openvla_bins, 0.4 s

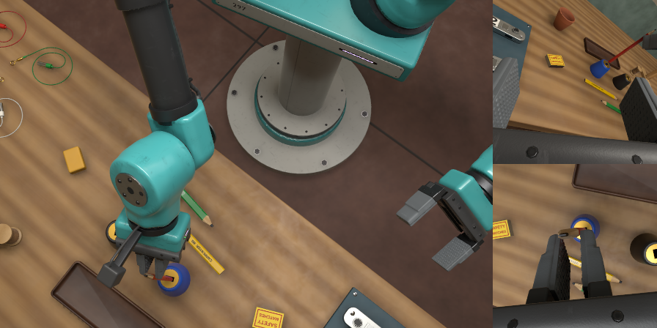R -140 151 752, -10 74 66, -97 -23 10, 14. L 276 113 750, -74 67 1, -64 -70 -31, 94. Camera 1755, 0 -26 -96

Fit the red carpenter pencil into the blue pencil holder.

132 128 135 126 121 128 0 128 128 128 128 128 128 255
